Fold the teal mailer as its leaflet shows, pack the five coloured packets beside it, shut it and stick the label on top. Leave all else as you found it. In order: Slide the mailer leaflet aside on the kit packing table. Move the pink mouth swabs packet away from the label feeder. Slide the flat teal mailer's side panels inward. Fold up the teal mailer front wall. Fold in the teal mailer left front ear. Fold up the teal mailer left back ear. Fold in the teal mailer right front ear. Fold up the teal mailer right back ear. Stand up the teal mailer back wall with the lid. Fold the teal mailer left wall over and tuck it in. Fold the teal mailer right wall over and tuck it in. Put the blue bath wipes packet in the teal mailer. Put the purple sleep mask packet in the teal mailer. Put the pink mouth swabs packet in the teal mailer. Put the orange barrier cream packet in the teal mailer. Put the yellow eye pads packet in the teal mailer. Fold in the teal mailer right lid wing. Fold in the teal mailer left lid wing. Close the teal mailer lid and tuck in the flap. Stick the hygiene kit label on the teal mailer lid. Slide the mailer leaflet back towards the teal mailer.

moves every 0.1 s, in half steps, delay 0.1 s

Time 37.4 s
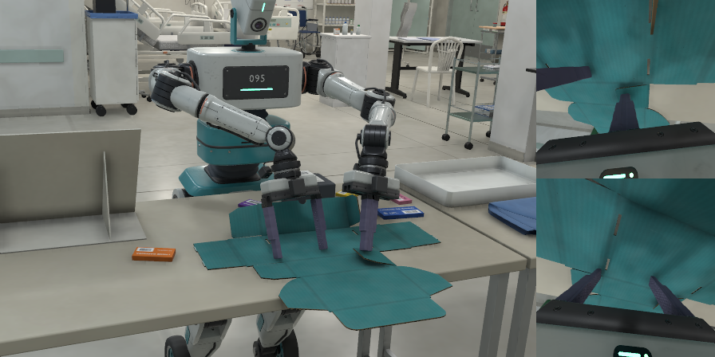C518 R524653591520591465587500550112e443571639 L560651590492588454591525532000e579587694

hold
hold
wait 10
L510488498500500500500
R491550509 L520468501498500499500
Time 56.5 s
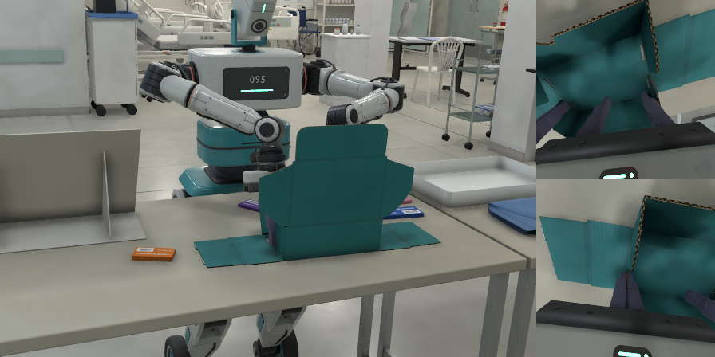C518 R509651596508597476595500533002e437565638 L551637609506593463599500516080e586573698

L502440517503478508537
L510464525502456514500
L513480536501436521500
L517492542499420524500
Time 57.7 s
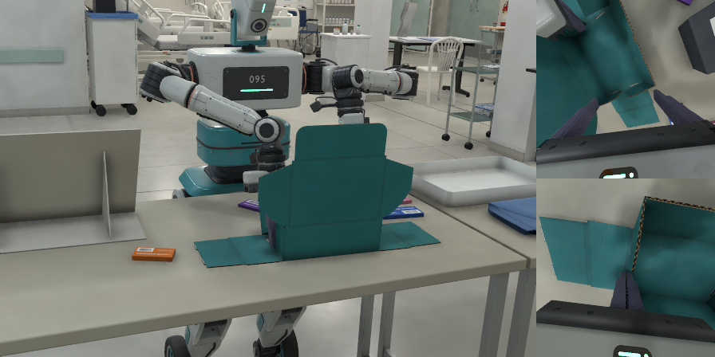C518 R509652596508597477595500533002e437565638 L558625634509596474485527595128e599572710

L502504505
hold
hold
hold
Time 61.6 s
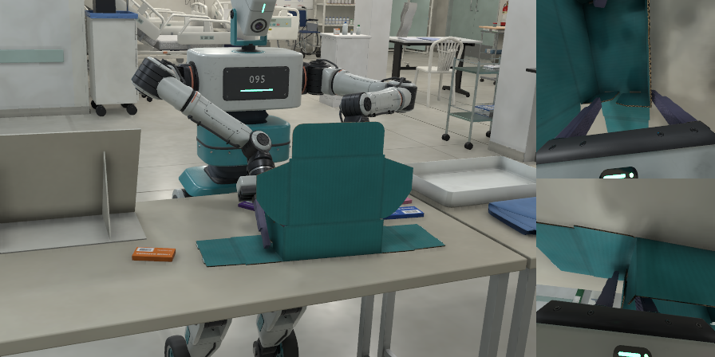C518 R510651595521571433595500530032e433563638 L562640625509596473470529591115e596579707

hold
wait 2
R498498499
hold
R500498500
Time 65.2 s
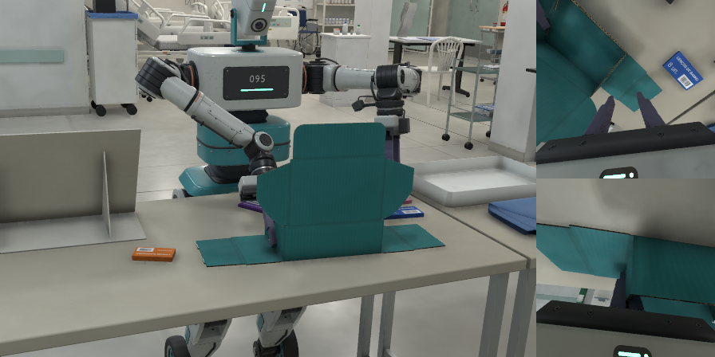C518 R510651595520571432596500527002e434562638 L585624627508598480554513583050e601570712

L580536498507560486500
L579546504506548488500
L579552509505542489500
L579552509505540491500
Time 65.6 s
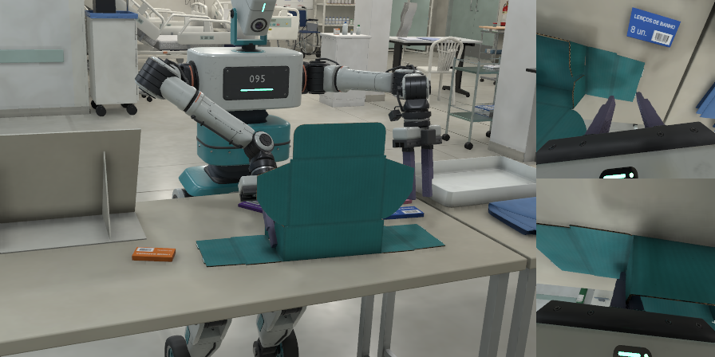C518 R510651595520571432596500527002e435562638 L602632628509598482585502553050e603573715

L580554510505538491500
L574550509503536490500
L547532504502522492500
hold
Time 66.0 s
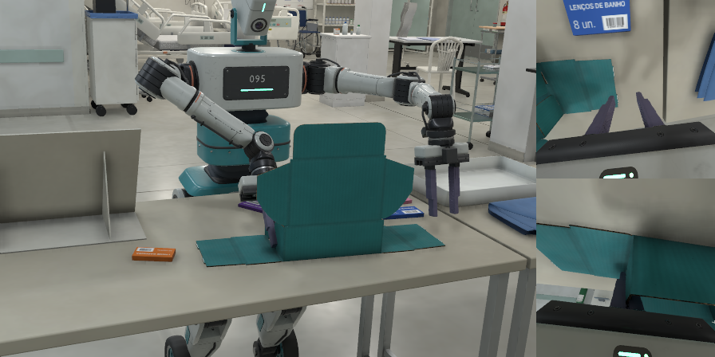C518 R510651595520571432596500527002e434562638 L618643630510598482596495528050e605577717

hold
L498500499500500500500
hold
L501506498
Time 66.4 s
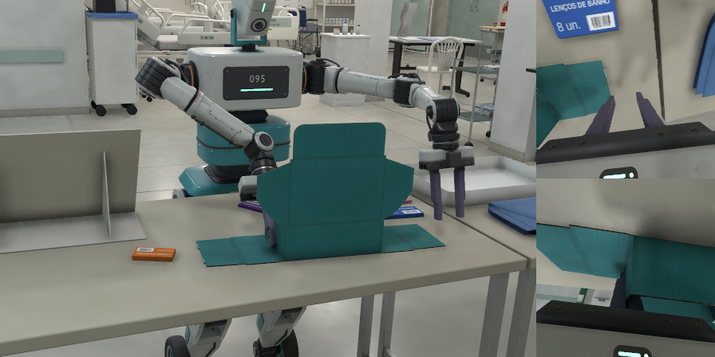C518 R510651595520571432596500527002e434562638 L618643630511598482596494527050e605577717

L501532498
L498558499
L498558499
L498542499
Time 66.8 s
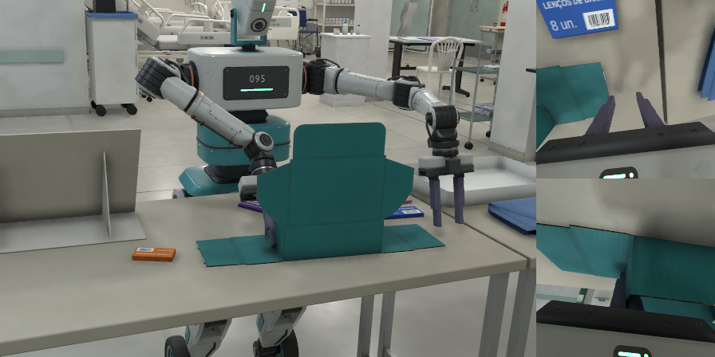C518 R510651595520571432596500527002e434562638 L618651630511598482596494527050e604581717

L493522496
L487506495
L483506494
L485506494
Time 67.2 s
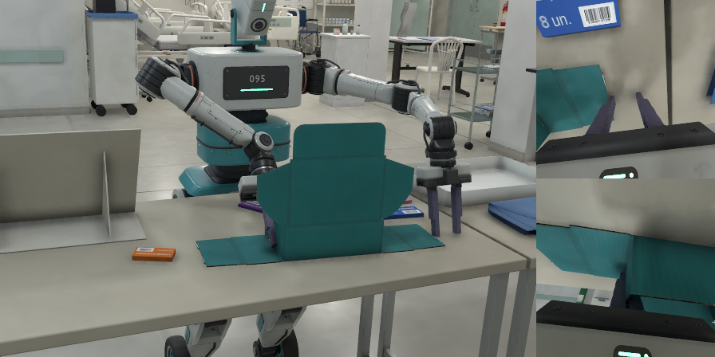C518 R510651595520571432596500527002e435562638 L617654630511598482596494528048e604582717

hold
L488504494
L488500494
L488494494
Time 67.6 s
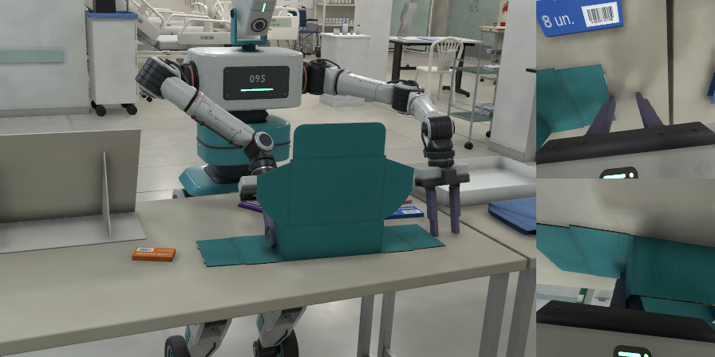C518 R510651595520571432596500527002e434562638 L617654630512598482596493528048e604582716

L483482494
L481468493
L474452489
L466440487
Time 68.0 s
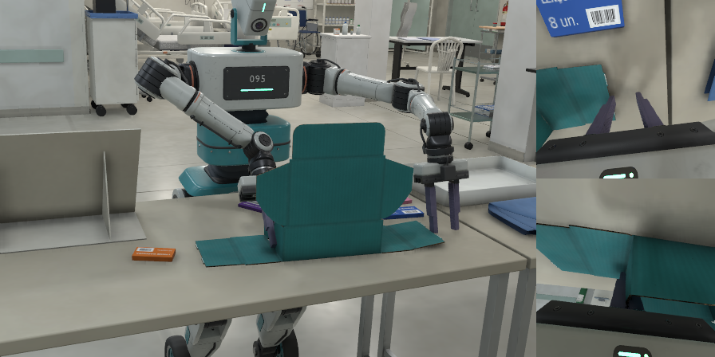C518 R510651595520571432596500527003e434562638 L616649630512598482596493528048e604579716

L454438485496502512500
L443450480495500518500
L438476468491500518500
L438502455486500513500
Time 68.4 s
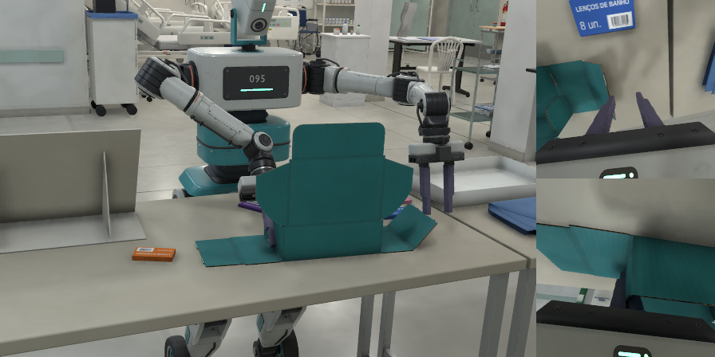C518 R510651595519571432596500527003e434562638 L607637627505598480596501528048e603576715

L450528449483500511500
L468542448479498510500
L492552453481498502500
L508550462483500494500
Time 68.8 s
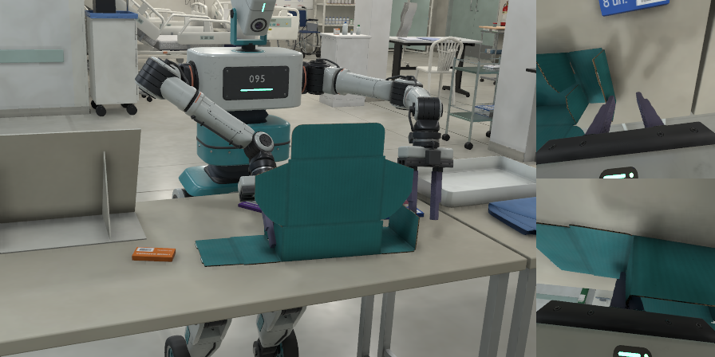C518 R510651595519571432596500526003e435562638 L599643617499595467595511528049e602581713

L517544480492500485500
L519538494502500479500
L507528499505500482500
L495520497503500490500
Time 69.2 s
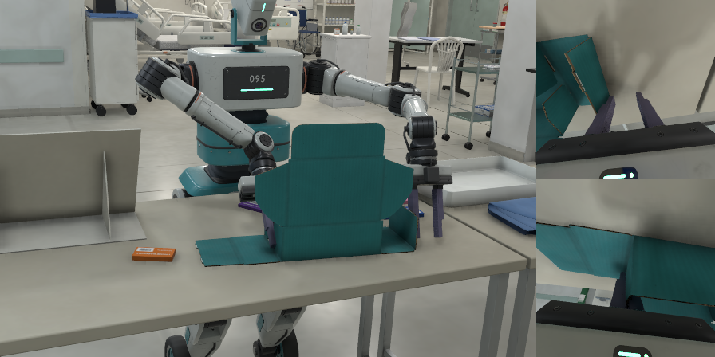C518 R510651595519571432596500526003e435562638 L602652613509593464596501527049e600584712

L487512495
L484504496
L487492495499498506500
L487480495498500513500
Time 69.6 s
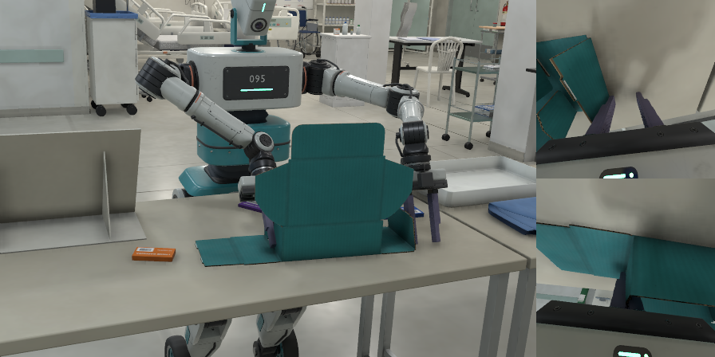C518 R510651595519571432596500526003e435562638 L600653613512593464596498527048e600584711

L480466494495502518500
L471458492494500521500
L455454486494500524500
L442452481493502526500
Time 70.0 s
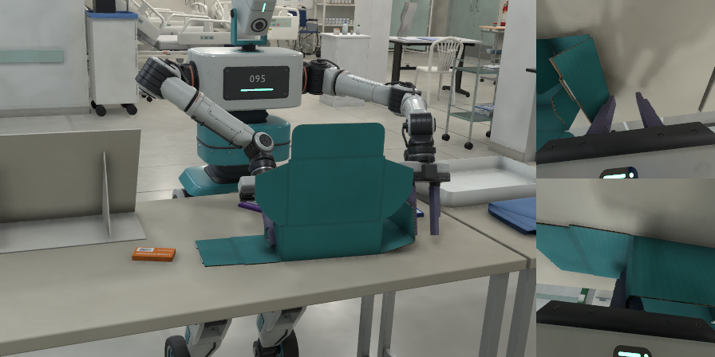C518 R510651595519571432596500526003e434562638 L598645612501592461595511528047e601582713

L431454480493502526500
L433464481495502522500
L457484487497502514500
hold
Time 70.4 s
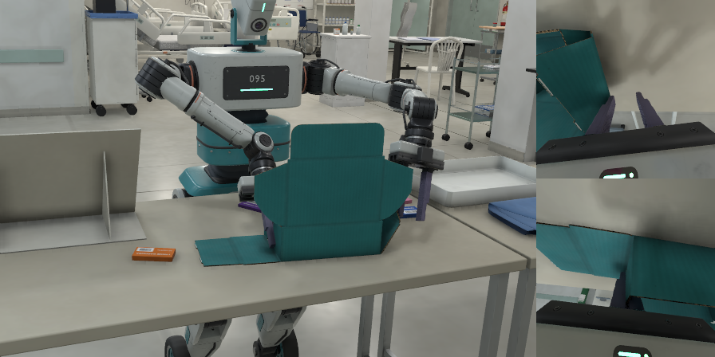C518 R510651595518570432597500526003e435562638 L586635608485589457592528527049e600581712

hold
hold
L471492483497502510500
L441484470495504518500
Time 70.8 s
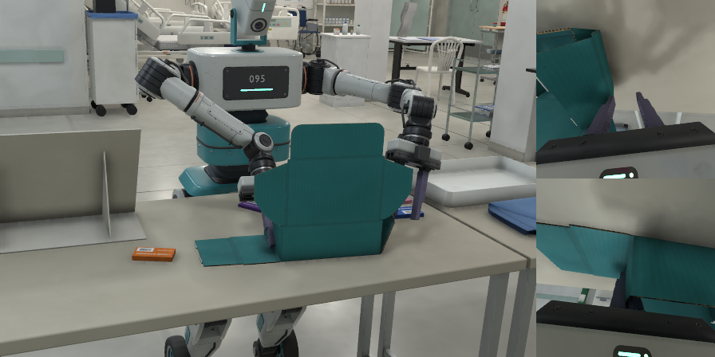C518 R510651595518570432597500526003e435562638 L584635608484589457592530526049e600582711

L435480469495504518500
R504512506502496501500 L444484478497502514500
L447500484497500510500
L453516487499500502500
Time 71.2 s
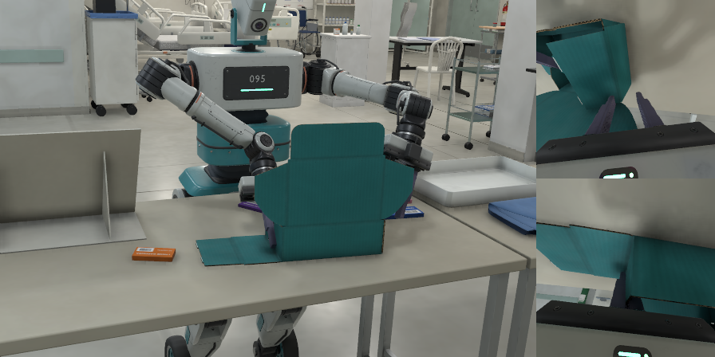C518 R510651595518570431597500526003e435562638 L572631603472585455588541523049e596583707

L470528493503500490500
L488534496505500478488
L504534500497496467500
L513532502485492459482
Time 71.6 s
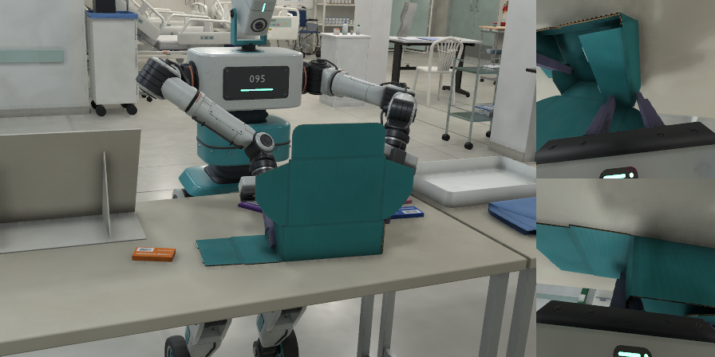C518 R510651595518571432597500526003e435562638 L566637601482588455592531524050e594582705

L519526503469492455500
L524528506460492455480
L513530500453494460500e522512527
R501512503 L509534500452496466500e511512514
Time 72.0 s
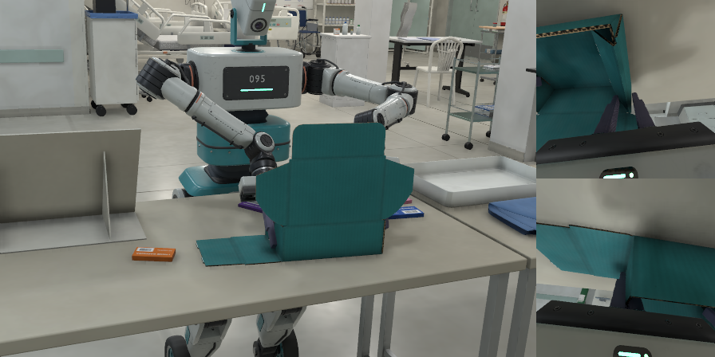C518 R510651595519571432596500526003e435562638 L569641602511574434597507525031e599583711

L506532501468498479500e504512506
L506520501487498491500
hold
hold
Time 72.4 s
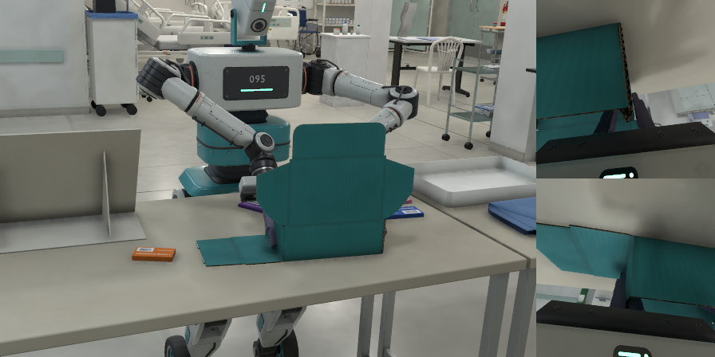C518 R510651595519571432596500527003e435562638 L568645601520557420597501525031e600586712

hold
hold
R499506502500498500519 L509508500503498499477
R499502502 L509512500
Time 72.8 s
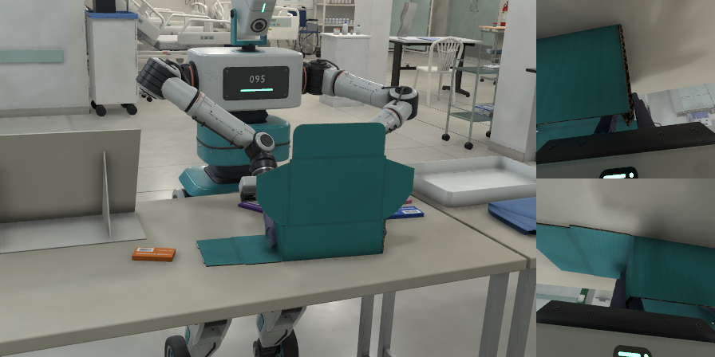C518 R510651595519571432596500527002e435562639 L568645602520557420597500525031e600586711

hold
R501492503 L506508501
R500446504 L502516501
R494402508502500501487 L502528501
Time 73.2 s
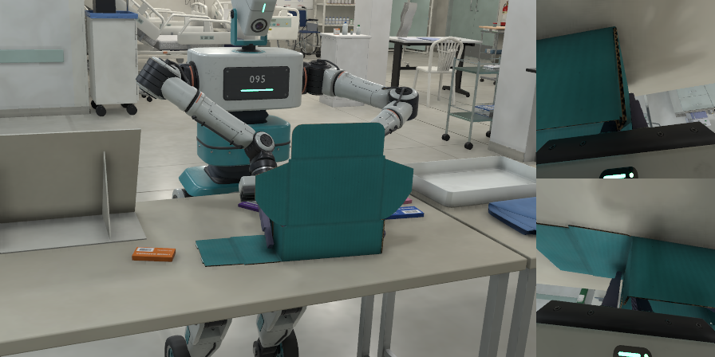C518 R510649596519571432596500527022e434559639 L569646602521557420597500525015e600586712

R469400504513502505500 L502540501
R439428496525502508500 L502554501
R412462488536502514500 L499568502
R396490485543502517500 L499580502504502500504
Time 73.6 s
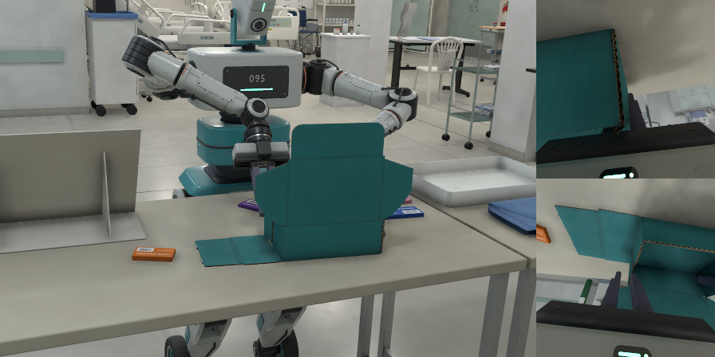C518 R501630597516579441596501527016e419548643 L569647602522556420597500526012e599587711

R397516476540502514500 L497580501
R405538471533502510500
R411550468528504512500
R417550469524502510500 L503562499
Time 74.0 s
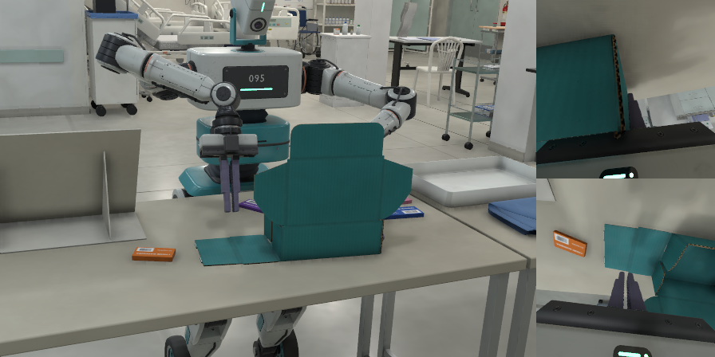C518 R478633593507593463597503526007e407552644 L568649602519560422597499523011e599586711

R419550470522502509500 L507548504
R423546470520502508500 L507532504
R454530481512502506500 L505528503
R485510494
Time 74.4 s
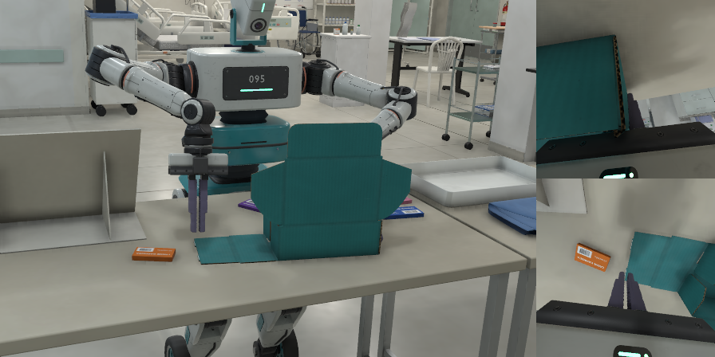C518 R461643587501598479597505525007e402558644 L568649601518561423597500524010e599586711

L506524501
hold
hold
hold
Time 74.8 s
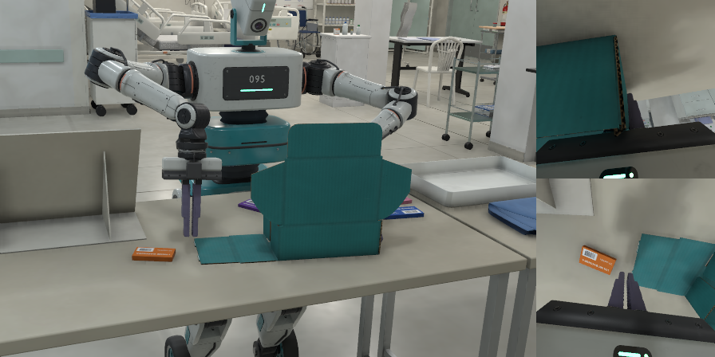C518 R461643587500598479597505525007e403558644 L568649602519561423597500524010e599586711

L506528501
L506534501
L506552501
L506570501
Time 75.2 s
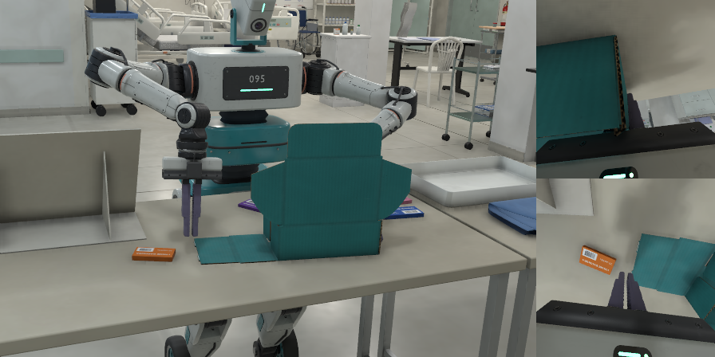C518 R461643587500598479597505525007e403557644 L568649602519561423597500524010e599586710

L505574503
L506576505
hold
L505574507
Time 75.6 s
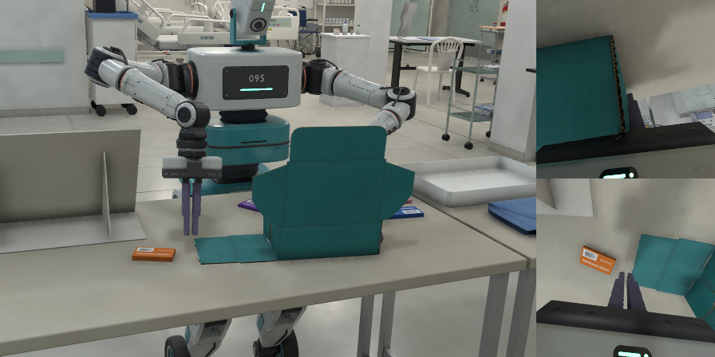C518 R461643587500598478597505525007e403558644 L568649601520559422597497522011e598586710

L506554505
L504534505
L504526505
hold
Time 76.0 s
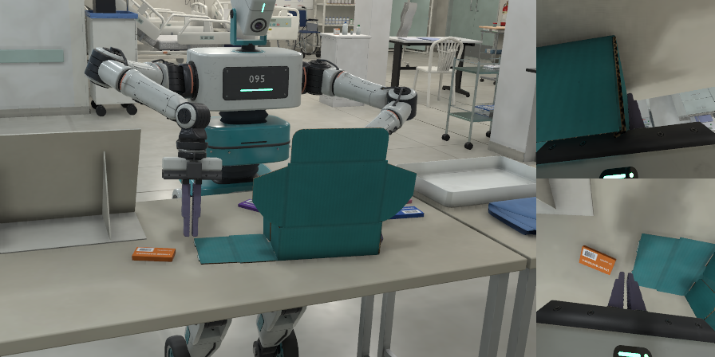C518 R461643587500598479597505525007e403558644 L568649601518561423597501524010e599586711

hold
R501502498
L506526501
L506534501
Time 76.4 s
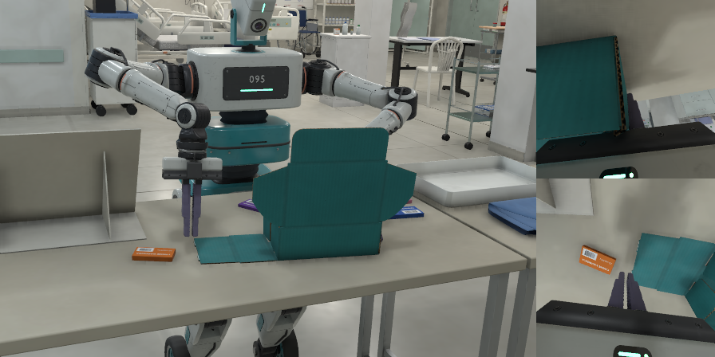C518 R461643587500598479597505525007e403558644 L568649601518561423597501524010e599586711

L506546501
L506554501
L505562503
L507568504
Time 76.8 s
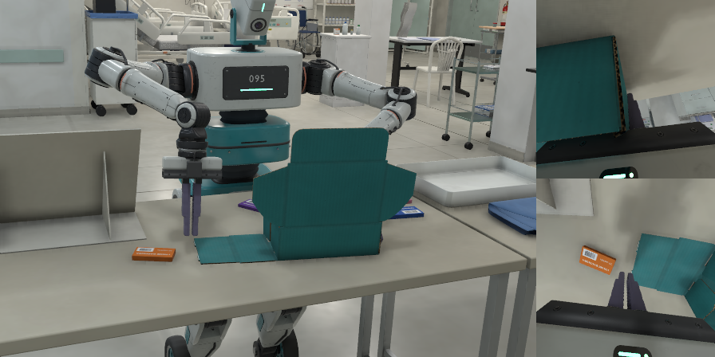C518 R461643587500598478597505525007e403558644 L568649601519560422597498523010e599586710

L506570505
L506572505494494504500
hold
hold
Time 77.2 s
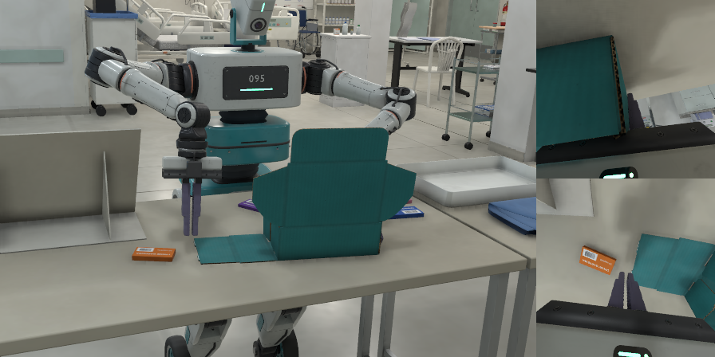C518 R461643587500598478597505525007e403558644 L568649601519559422597498523010e599587710

hold
hold
hold
hold
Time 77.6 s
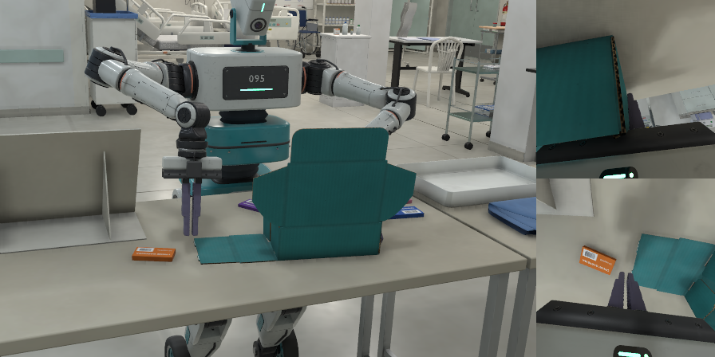C518 R461643587500598478597505525007e403558644 L568649601519559422597498522010e599587710

hold
hold
hold
hold
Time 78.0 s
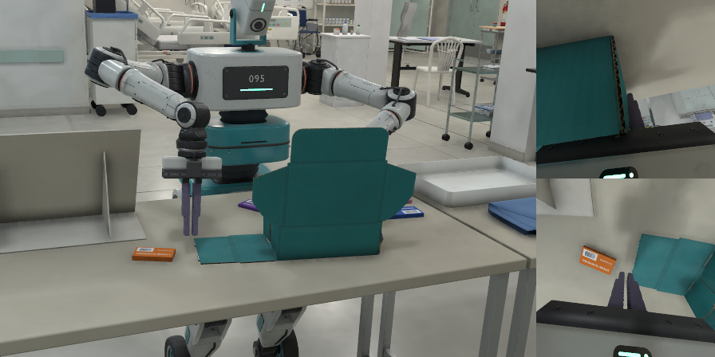C518 R461643587500598478597505525007e403558644 L568649601519559422597498522010e599587710

hold
hold
hold
hold
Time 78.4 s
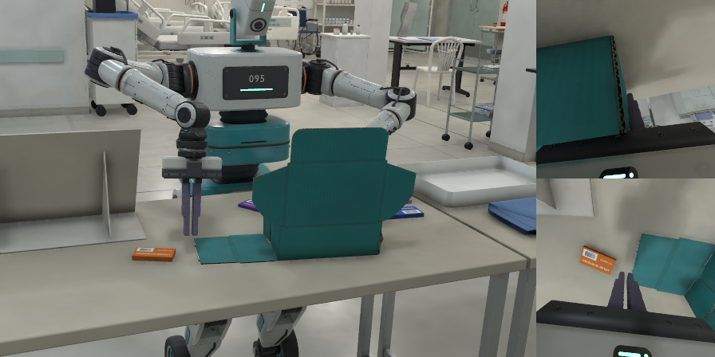C518 R461643587500598478597505525007e403558644 L568649601519559422597498522010e599587710

hold
hold
L503508495502500501500
hold
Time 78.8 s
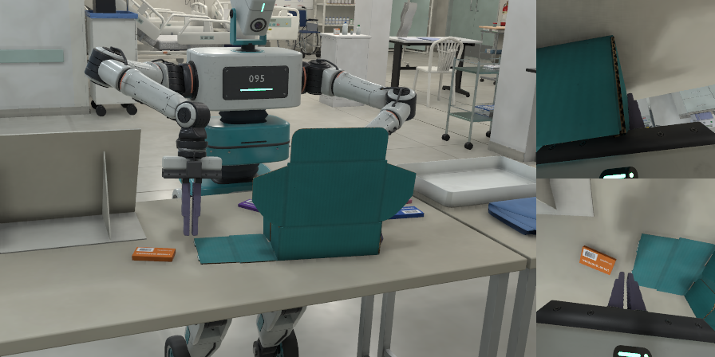C518 R461643587500598478597505525007e403558644 L568649601519561423597498523010e599585710

hold
hold
hold
hold
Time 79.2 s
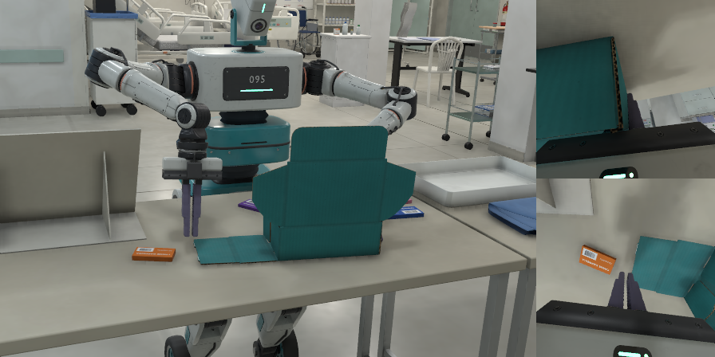C518 R461643587500598479597505525007e403558644 L568649600518562423597499522009e598585710

hold
hold
L500502500500500500500
hold
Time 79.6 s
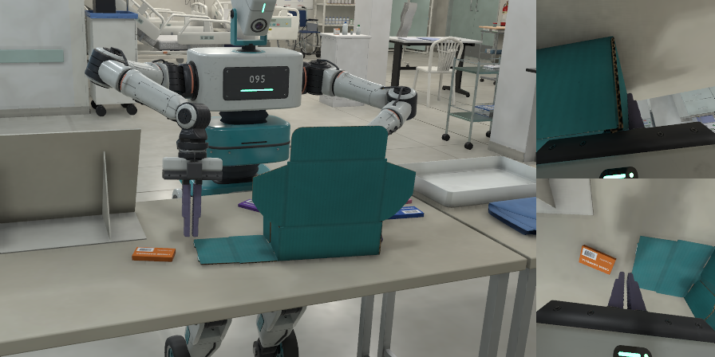C518 R461643587500598479597505525007e403558644 L568649601518562424597499522009e598585710

hold
hold
L500500500500500500500
hold
